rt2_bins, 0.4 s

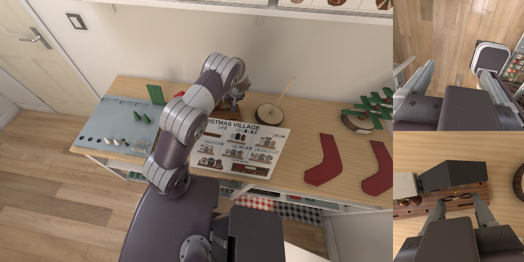R -127 -687 171, 8 -38 -92, -98 -21 0, 56. L 299 453 209, 0 0 -100, 0 -100 0, 94. Base. Head -80 59. Camera -49 -68 833, 9 -51 -86, -98 -17 0

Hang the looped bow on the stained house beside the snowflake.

0 128 125 127 134 127 130 104 128 128 128 128 128 128 0 128 128 128 128 128
